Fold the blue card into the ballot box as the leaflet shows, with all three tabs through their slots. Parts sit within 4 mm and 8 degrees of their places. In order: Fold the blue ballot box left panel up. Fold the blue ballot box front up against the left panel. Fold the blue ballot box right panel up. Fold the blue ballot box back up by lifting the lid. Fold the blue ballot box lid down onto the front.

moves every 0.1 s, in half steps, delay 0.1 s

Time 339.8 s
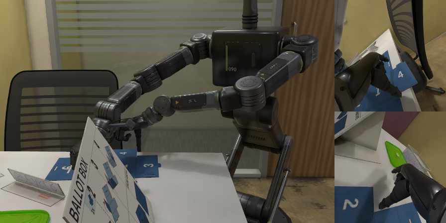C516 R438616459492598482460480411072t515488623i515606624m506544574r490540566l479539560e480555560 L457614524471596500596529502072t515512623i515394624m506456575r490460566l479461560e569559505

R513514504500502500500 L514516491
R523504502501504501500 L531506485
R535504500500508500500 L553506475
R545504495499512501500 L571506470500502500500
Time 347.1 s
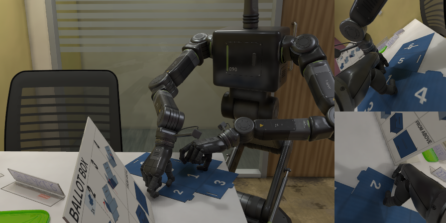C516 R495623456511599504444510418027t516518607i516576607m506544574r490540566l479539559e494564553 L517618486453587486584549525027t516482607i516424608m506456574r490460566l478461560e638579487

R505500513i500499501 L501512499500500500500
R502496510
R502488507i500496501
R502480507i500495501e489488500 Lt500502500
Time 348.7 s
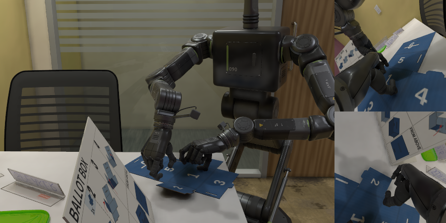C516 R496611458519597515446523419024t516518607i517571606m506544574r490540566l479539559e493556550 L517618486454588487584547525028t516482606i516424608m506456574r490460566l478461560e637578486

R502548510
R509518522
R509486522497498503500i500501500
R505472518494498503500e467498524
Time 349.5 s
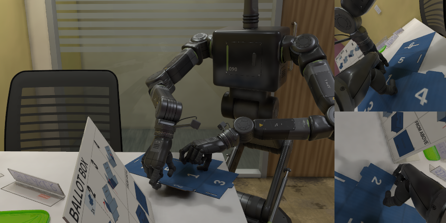C516 R496618460516598512446519418027t516518607i516577608m506544574r490540566l479539559e491560553 L517618486454588486584548525028t516482606i516424608m506456574r490460566l478461560e637578486

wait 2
R500496500
R501496499
hold
Lt501502500
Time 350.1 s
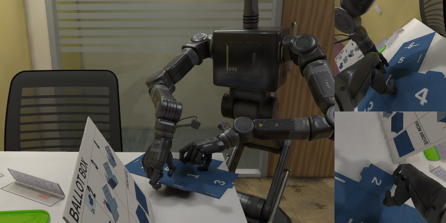C516 R497617459516598512446519418027t516518607i516577608m506544574r490540566l479539559e492559552 L517618486454588486584548525028t516483606i516424608m506456574r490460566l478461560e637578486

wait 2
R498486509496500502500t501505500i501495500
R495474517494502503500
R498466523492500503500i500495500 L501512501t500501500
R504468525492498503500t500502500i500495500
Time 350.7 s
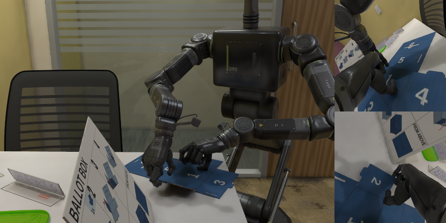C516 R496614461515598510446516418021t517522607i517572608m506544574r490540566l479539559e488560556 L517618486454588487584547525028t517483607i516424608m506456574r490460566l478461560e637578486

R510472525492498503500i499500500
R511476526492498503500t500499500i500501500
R512480525490498502500t500500499i501496498m500500499r500500499
R514484526490496502500t500506498i502489496m500500497r500500497l500500498
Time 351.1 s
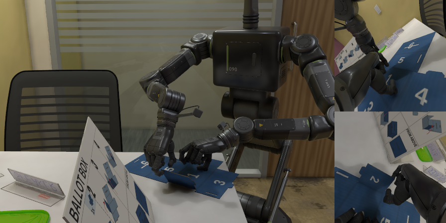C516 R497610464513599505446511416019t517523607i517572608m506544574r490540566l479539559e484561560 L517618486455588487584547525028t516483607i516424608m506456574r490460566l478461560e637578486

R512488525490496502500t501513496i503484493l501500497
R512492522489498500500t501513496i502487494m500500497r500500497
R508494515487498499500t502512496i502489496m500500497r500500497l501501497
R506498511489498498500t501509497i501492499m500500497r500500497
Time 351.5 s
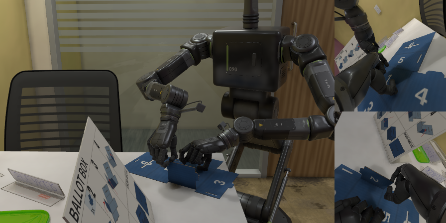C516 R500608469512599498448504415002t518533603i519557602m506544571r490540563l479539557e480563566 L517618486455588487584547525028t516483607i516424608m506456574r490460566l478461560e637578486

Rt501507498i501493500m500500497r500500497l500500498
Rt501508497i501492499m500500497r500500497l500500498
Rt501510496i501490497m500500497l500500498
Rt501512494i501489496m500500497r500501498l500501498
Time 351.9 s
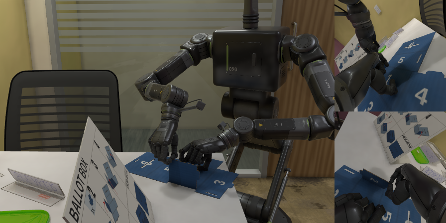C516 R500607470513599492449500414000t518538603i520552604m506544566r490540559l479540554e479564569 L517618486455588486584547525028t516483607i516424608m506456574r490460566l478461560e637578486

R501506501t501513493i501488495l500501498
R501508501t501514493i501488494m500501498r500501499
Rt501514492r500501499l500501499
Ri502488493m500501499
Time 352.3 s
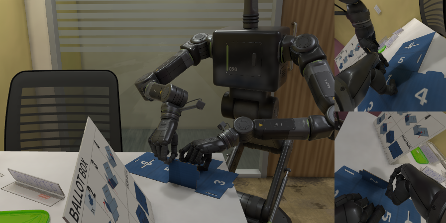C516 R500607470513599492449500414000t518538604i520552605m506544564r490541557l478541552e479564569 L517618486455588486584547525028t516483607i516424608m506456574r490460566l478461560e637578486

hold
Rr499501499
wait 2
R500510500 L501510499
L501506499
R499510499 L501498499
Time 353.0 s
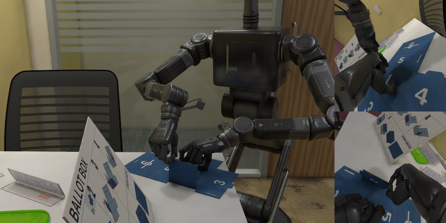C516 R500606470513599492449500414000t518538605i519552605m506545563r490542556l478542551e479564569 L517618486455588486584547525028t516482607i516424608m506456574r490460566l478461560e637578486

L504486498
L517468491
L535454480500502500500
L556460459502502489500t500499500
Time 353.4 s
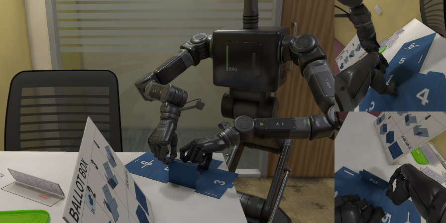C516 R500606469513599492449500414000t518538605i519552605m506545563r490542556l478542551e479564568 L519615485454588486584548525029t517483607i516424608m506456574r490460566l478461560e641575484

Rt502514492i503487491r500501500 L568478441505500477500e540406447
L571494426507498466500
L563504425508498461500
L558510423511496458500
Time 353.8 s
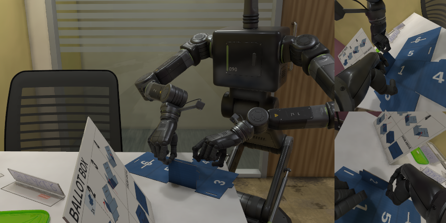C516 R500606469513599492449500414000t518538605i519552605m506545563r490543556l478542551e479564569 L532612474468594489590533527028t516483607i516424608m506456574r490460566l478461560e646557475

L549514423511496458500
L525518414509496467500
L498520405506498476500
L478518415
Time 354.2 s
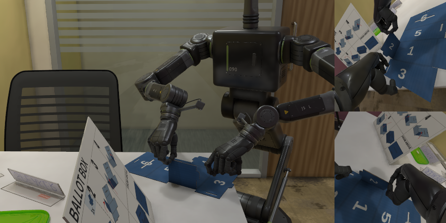C516 R500606469513599492449500414000t518538605i520552605m506545563r490543556l478542551e479564569 L540615460490599494595511530028t516482607i516424608m506456574r490460566l478461560e644547471

L472512436500500494500
L480508468
L491502489
hold
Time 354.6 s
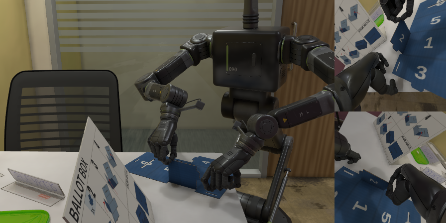C516 R500607469513599492449500414000t518538605i520552605m506545563r490543556l478542551e479564569 L536618446496600495595505530028t516482607i516424608m506456574r490460566l478461560e634545469

hold
hold
L499514504
L495530506e487510502
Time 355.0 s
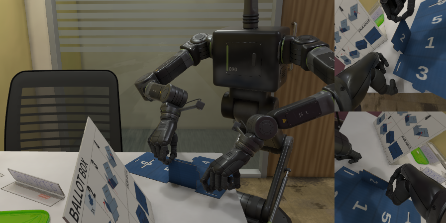C516 R500606469513599492449500414000t518538605i520552605m506545563r490543556l478542551e479564569 L536619446496600495595505531028t516482607i516424608m506456574r490460566l478461560e634546469

R503510506 L493536507
L492526506
Rt502514493 L492512506
L490506507
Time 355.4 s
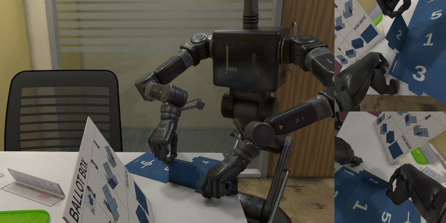C516 R500606469513599492449500414000t518538605i520552605m506545563r490543556l478542551e479564569 L535624447496600495595505531027t516482606i516424608m506456574r490460566l478461560e632548469

L488506510
L488506510
L492500509
L493496507t502500500
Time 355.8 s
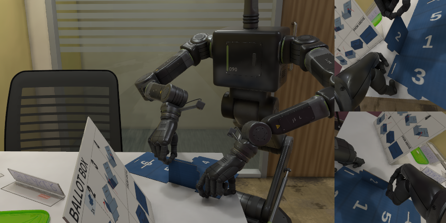C516 R500606469513599492449500414000t518538605i520552605m506545563r490543556l478542551e479564569 L533624448497600495595505531028t514483607i516424608m506456574r490460566l478461560e630548470

L495488506t503500500
L493478507
L492466509t504499499
L488458510
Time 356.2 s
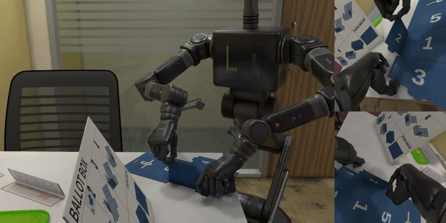C516 R500606469513599492449500414000t518538605i520552605m506545563r490543556l478542551e479564569 L533622448497600495595505530029t514484607i516424608m506456574r490460566l478461560e631547469

L484454512501500501500t505499499
L478454515t505498499
Rt502513494i503486490 L472456518
L470460521500500503500
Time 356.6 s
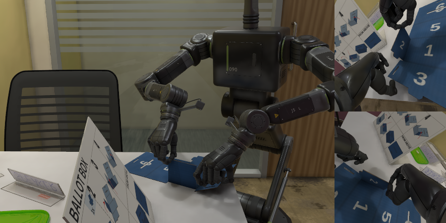C516 R500606469512599492449500414000t518538605i520552605m506545563r490543556l478542551e479564569 L531613450496600495595505530029t515484607i516424608m506456574r490460566l478461560e630544468

L479470516498500511500t504498498
L492480509494500521500
L503488503491500527500t504498499
L510492498491500527500
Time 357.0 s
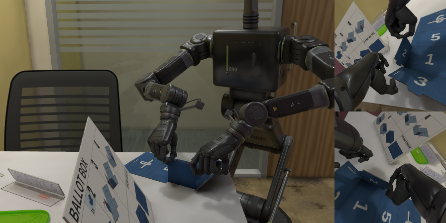C516 R500607469513599492449500414000t518538605i520551605m506545563r490543556l478542551e479564569 L528608451488599493594514530027t518481606i516424608m506456574r490460566l478461560e632544468

L526514489t501500500e541516508
L542542478498500509500t498501501e534514507
L535568480t497502501
L515572492
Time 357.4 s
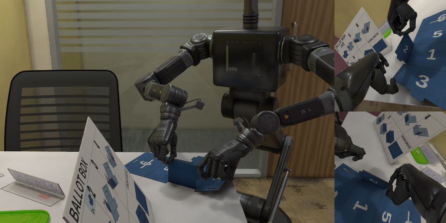C516 R500607469513599492449500414000t518538605i520551605m506545563r490543556l478542551e479564569 L534615448478597490593524529027t518482606i516424608m506456574r490460566l478461560e640548470

L486548509t498501500
L472516518
L474484519497500506500
L486468515496500513500
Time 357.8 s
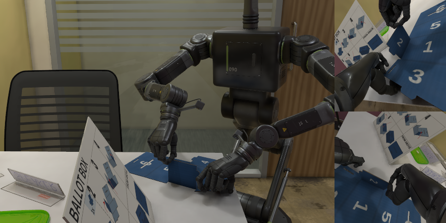C516 R500607469513599492449500414000t518538605i520551605m506545563r490543556l478542551e479564569 L530620450477597490592526529028t516483606i516424608m506456574r490460566l478461560e637554472

L493458510497500519500
L491456513498500520500
L485456516498500520500
L482460519498500520500
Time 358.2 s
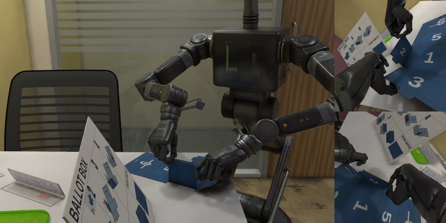C516 R500607469513599492449500414000t518538605i520551605m506545563r490543556l478542551e479564569 L528612452465593488588537528028t516483607i516424608m506456574r490460566l478461560e642557474

L481464521498500520500
L478468521499500518500
L484478515499500513500t501499500
hold
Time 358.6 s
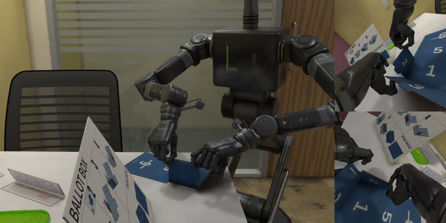C516 R500607469513599492449500414000t518538605i520551605m506545563r490543556l478542551e479564569 L524607456454588487584547528028t516483607i516424608m506456574r490460566l478461560e643562476

hold
Lt501499499
hold
L499498504
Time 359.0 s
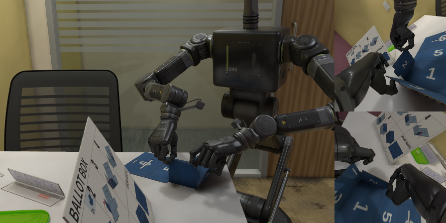C516 R500607469513599492449500414000t518538605i520551605m506545563r490543556l478542551e479564569 L524606456454588487583548528028t516482607i516424608m506456574r490460566l478461560e643563476

L495494506
L490492507
L489492506
L489492506
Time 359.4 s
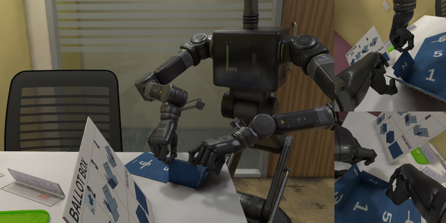C516 R500607469513599492449500414000t518538605i520551605m506545563r490543556l478542551e479564569 L522606457454588487583548528027t516482606i516424608m506456574r490460566l478461560e642563476

L490492507
L490492507
L490494507
L489494506t500501500
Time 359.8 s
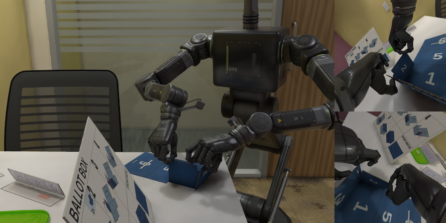C516 R500607469513599492449500414000t518538605i520551605m506545563r490543556l478542551e479564569 L520605458454588487583548528027t516482606i516424608m506456574r490460566l478461560e640563476

L488494508
Rt502513495i503486489 L488494508
L489496509
L490496507
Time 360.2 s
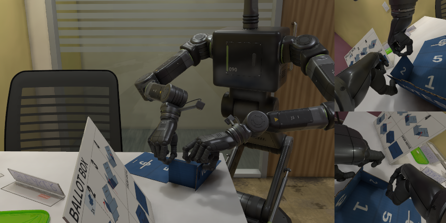C516 R500607469513599492449500414000t518538605i520551605m506545563r490543556l478542551e479564569 L518604459454588487583548528028t516483607i516424608m506456574r490460566l478461560e639564476

L490498507
L492498506
L497498503t501499500
L501498501
hold
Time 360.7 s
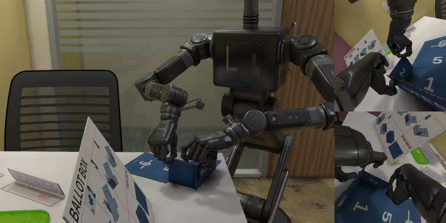C516 R500607469513599492449500414000t518538605i520551605m506545563r490543556l478542551e479564569 L517604459454588487583548528029t515483607i516424608m506456574r490460566l478461560e638564477

Lt502499499
hold
Lt502499499
hold
L507492498
L517484499501498499500
